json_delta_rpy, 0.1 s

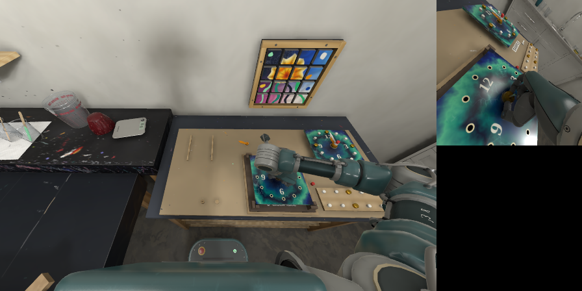R 378 -259 854, 1 0 -100, 0 -100 0, 11, tips 17 29 107, 17 65 108, 7 45 63, -10 43 56, -22 41 51. Base. Head 0 54. Camera 126 -4 1440, 59 0 -81, 0 -100 0

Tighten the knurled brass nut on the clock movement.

{"arm": {"position": {"x": -0.2, "y": -0.1, "z": 0.5}, "rotation": {"roll": 0.0, "pitch": 0.0, "yaw": -0.3}, "grip": 0.00}}
